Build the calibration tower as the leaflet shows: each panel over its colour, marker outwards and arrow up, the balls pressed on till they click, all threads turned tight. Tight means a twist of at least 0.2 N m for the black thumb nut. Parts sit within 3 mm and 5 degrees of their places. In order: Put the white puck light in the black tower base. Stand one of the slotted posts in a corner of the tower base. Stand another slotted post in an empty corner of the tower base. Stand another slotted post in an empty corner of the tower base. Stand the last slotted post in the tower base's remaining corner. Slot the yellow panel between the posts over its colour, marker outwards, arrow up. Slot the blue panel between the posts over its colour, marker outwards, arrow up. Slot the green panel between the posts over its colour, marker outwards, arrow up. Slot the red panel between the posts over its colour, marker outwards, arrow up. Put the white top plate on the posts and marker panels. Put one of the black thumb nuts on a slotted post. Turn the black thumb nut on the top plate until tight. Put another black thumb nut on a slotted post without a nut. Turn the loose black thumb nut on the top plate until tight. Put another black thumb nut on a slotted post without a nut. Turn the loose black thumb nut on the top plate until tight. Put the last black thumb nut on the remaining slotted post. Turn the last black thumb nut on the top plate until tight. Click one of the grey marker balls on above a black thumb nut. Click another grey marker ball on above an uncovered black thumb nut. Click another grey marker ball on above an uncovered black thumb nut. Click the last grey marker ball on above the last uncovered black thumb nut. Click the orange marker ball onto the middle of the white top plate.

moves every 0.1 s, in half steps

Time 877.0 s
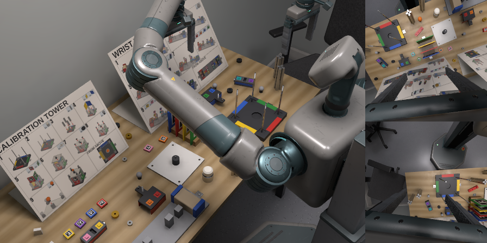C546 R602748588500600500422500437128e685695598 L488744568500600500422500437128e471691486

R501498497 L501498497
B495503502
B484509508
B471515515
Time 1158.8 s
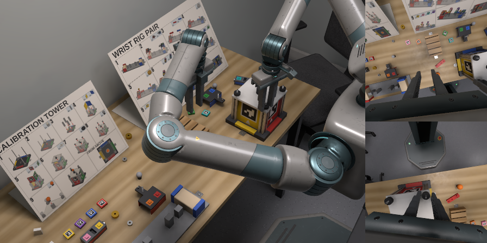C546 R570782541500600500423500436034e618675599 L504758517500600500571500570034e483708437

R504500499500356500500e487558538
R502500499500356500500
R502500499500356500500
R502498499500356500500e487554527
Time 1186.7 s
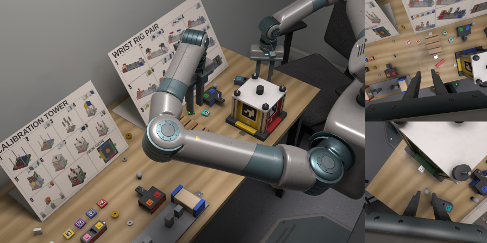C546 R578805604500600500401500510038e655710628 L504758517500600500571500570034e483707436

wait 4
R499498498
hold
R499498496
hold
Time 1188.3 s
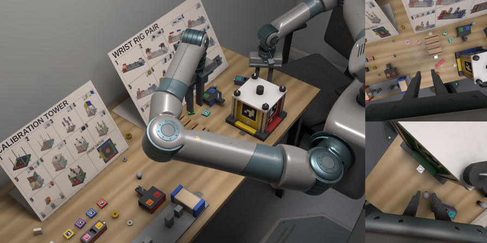C546 R578814603500600500401500510038e653716630 L504758517500600500571500570034e483707436

R501518497
R501510497
hold
R502500499
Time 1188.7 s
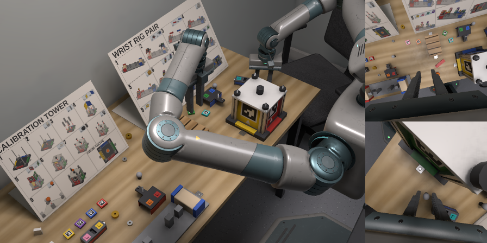C546 R578816603500600500401500510038e653717630 L504758517500600500571500570034e483707436

hold
hold
R502498499500500500462
hold
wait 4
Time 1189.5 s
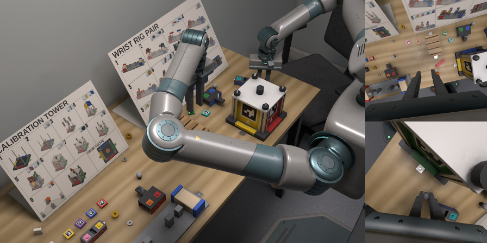C546 R578816603500600500401500510020e653718630 L504758517500600500571500570034e483707436

R501472497
R499442498
R498408494500496500500e511452489
R496386491502492499500
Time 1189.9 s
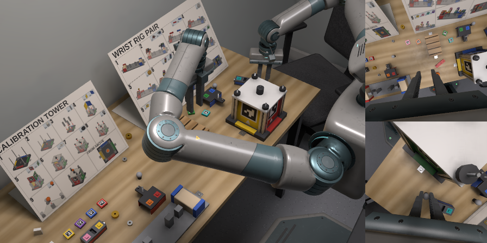C546 R578809603500600500401500510020e655714629 L504758517500600500571500570034e483708436

R491372484502488499500
R487368477500486500500
R480372467499484498500e485436478
R473376455499484498500e470434473
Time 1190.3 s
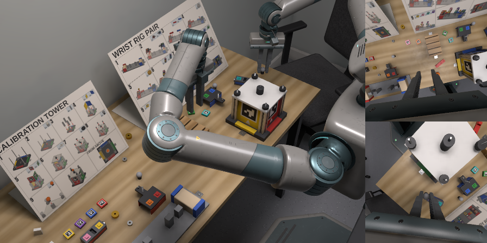C546 R575785599500600500400500501020e655703626 L504758517500600500571500570034e484708437

R464382443500484500500e455432468
R458392433500484500500
R456414429500486500500
R461440434500488500500
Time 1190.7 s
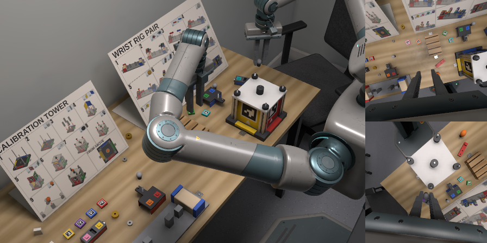C546 R569769590500600500400500493020e648692621 L504758517500600500571500570034e483707437

R473480455500492500500
R487512477
R497526493
R501524497
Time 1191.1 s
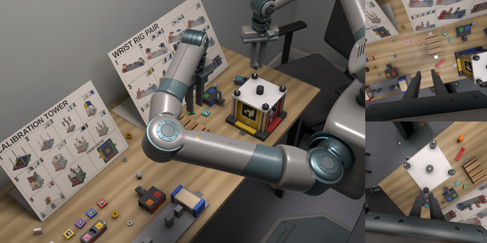C546 R565769585500600500401500490020e642691619 L504758517500600500571500570034e483708437

R502516499
hold
R502504499
hold
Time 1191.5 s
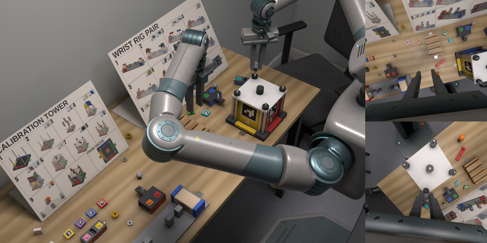C546 R565771585500600500401500490020e642692620 L504758517500600500571500570034e483708437

hold
R501500497
hold
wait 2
R503502497
